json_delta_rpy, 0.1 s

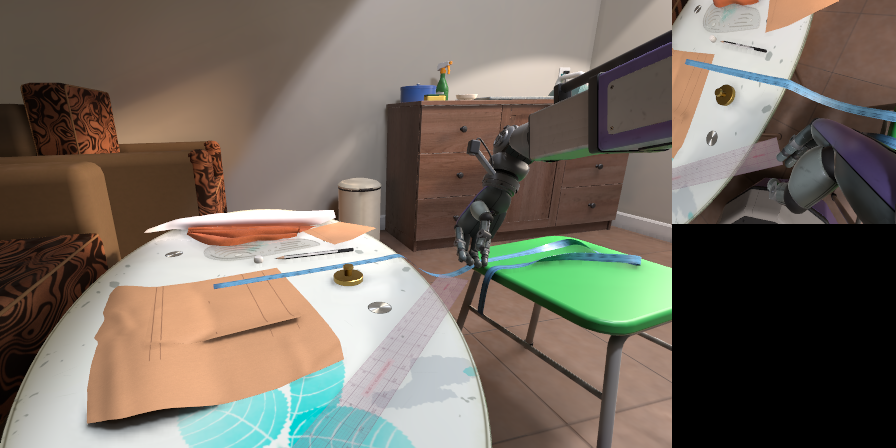R 78 -496 501, 47 75 -46, 24 -61 -75, 25, tips 15 27 122, 21 67 123, 4 68 123, -12 68 120, -28 70 108. Camera 453 27 733, -23 -93 -29, -97 24 -2

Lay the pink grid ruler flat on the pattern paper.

{"arm": {"position": {"x": 0.4, "y": -3.7, "z": -6.2}, "rotation": {"roll": 4.8, "pitch": 1.5, "yaw": -4.6}}}
